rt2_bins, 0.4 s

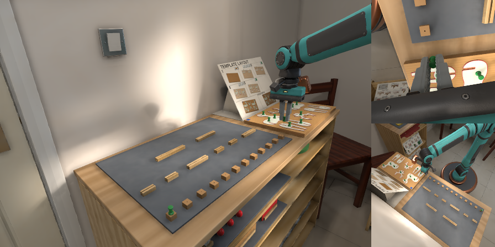R 566 -125 79, 0 1 -100, 94 35 0, 11. Base. Camera 47 573 377, 83 -43 -35, -48 -88 -6

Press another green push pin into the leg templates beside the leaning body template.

0 149 53 126 128 128 128 255 128 128 128
